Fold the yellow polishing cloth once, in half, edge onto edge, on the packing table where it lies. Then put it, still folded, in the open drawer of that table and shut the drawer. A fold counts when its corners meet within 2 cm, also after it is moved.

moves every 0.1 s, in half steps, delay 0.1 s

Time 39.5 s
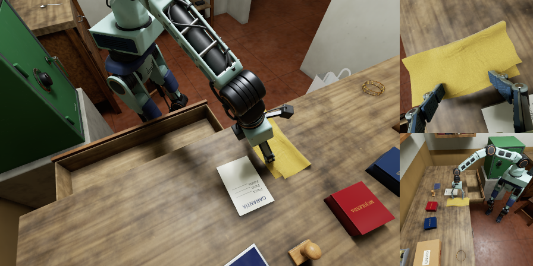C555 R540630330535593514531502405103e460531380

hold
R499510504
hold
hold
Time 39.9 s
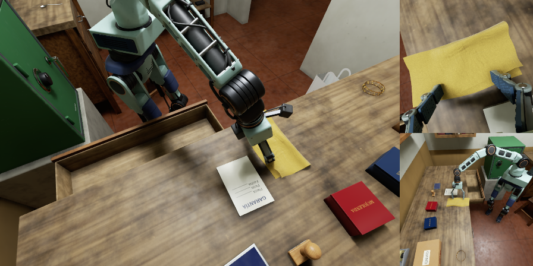C555 R539631331536592514531502405107e459530380

hold
R498512506
R499512508504500501504
R498514510
R499514508504500501505
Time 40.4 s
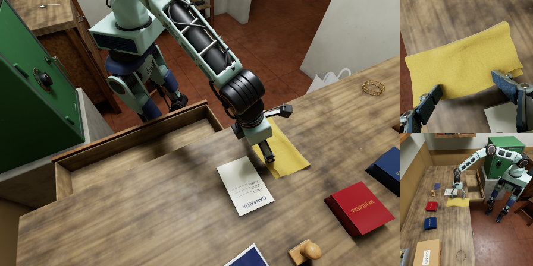C555 R539631332536592514531502405112e459530380

hold
hold
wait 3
R499500504
R499488504
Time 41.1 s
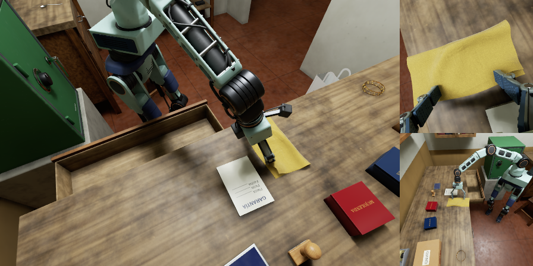C555 R539631332535592514531502405117e459530380

R497468501
R497450501500500500497
R497440514497500501500
R497442529496500505486
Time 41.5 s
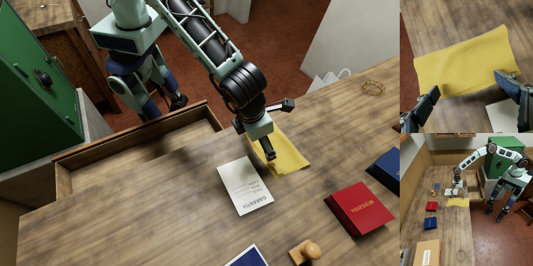C555 R539623333535593514531503405114e458523382

R498456542489498513500
R502472555481496521482
R506478567480496524500
R503478574478498524482
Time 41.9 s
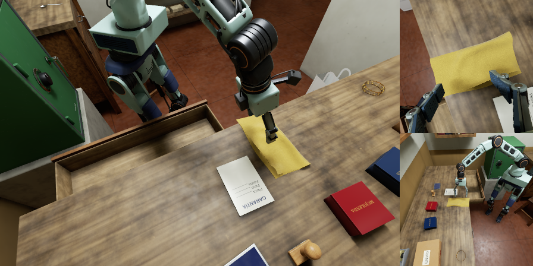C555 R539615344524597505533496406092e463507394

R503478574478498524500
R503480568480496522491
R504486551487496516500
R501492530492498510500
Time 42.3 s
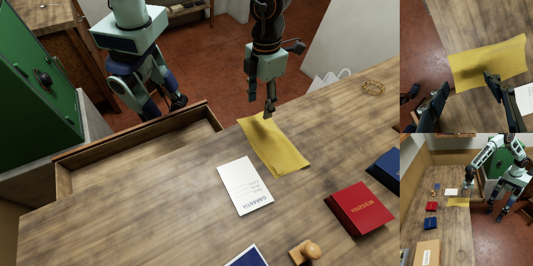C555 R540610359509599489536487408075e470497409

R500496511
R500500504
hold
hold
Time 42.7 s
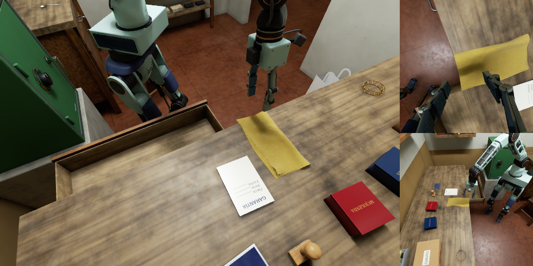C555 R539610362506599487537486408075e471496411

R502510501496500499497
R499520502490500498491
R498534506481500495500
R497544507474500490492
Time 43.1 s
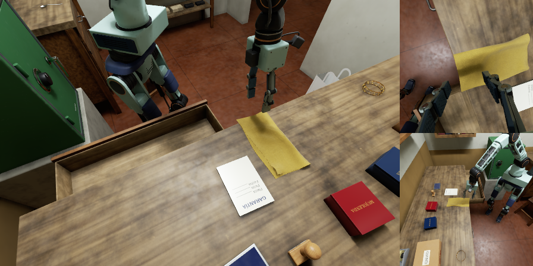C555 R539613362507598482537480409066e473495414

R498544506470500488500
R500540504472500489500
R500546506481500493500
R498552506
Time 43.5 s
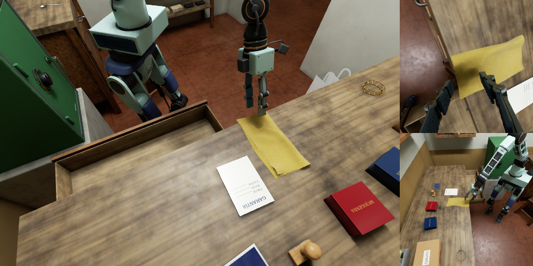C555 R539623363515592463534460415061e482495426

R499544502
R500530500
R499514502
hold
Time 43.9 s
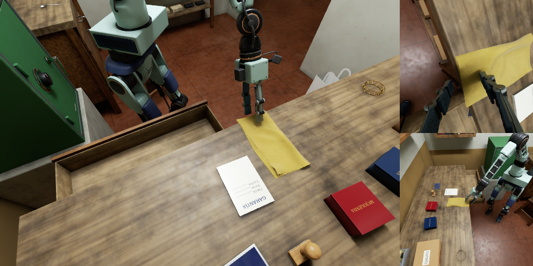C555 R539631364515591461534459416061e486499426

hold
hold
R501502498
R501506498
R500510500498500499500
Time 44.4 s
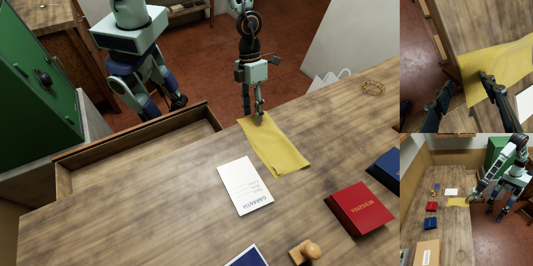C555 R539632364515591461534459416061e486500426

R500512500
R499512502
R500512500
R500500500
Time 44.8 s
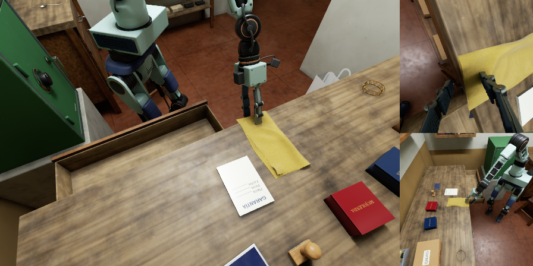C555 R539634364516591460534457416061e488501428

hold
hold
hold
hold
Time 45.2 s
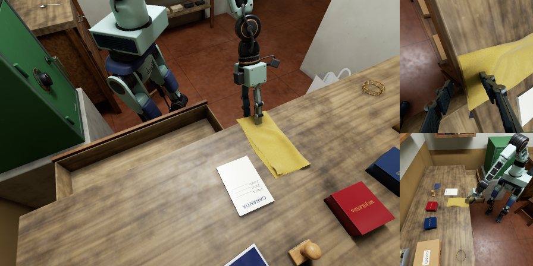C555 R539634364515591460534458416061e488501427

hold
R500502500
R499506504491500496500
R498512506481502493500
R497514512476502490500
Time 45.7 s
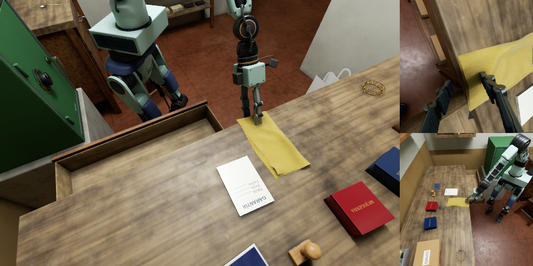C555 R538635364518587454532451419061e493503437

R497514512474500490500
R497514514472500489500
R499512514468500488500
R499512513466500489500
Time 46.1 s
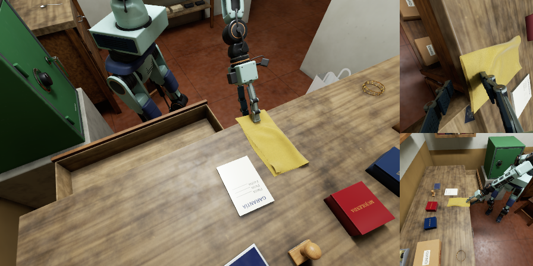C555 R537637366525574437527433431061e507523470

R501510509466500489500
R502508505466500487500
R503508503466498487500
R503498503468498488500
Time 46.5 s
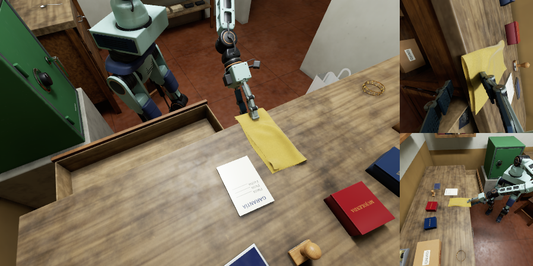C555 R537639367531554422520416450061e507557497

R503488503470500488500
R501480503470500488500
R501480503472500489500
R502486501480500490500e454580523
